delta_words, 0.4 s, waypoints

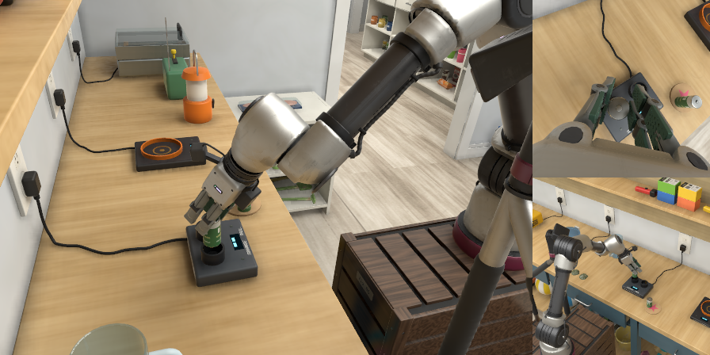R -93 465 623, -44 85 28, 53 0 85, 32. Camera 596, 2 52 85, 100 -4 0

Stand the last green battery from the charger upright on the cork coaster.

R right 25 up 18 away 153 cw 12 close 10
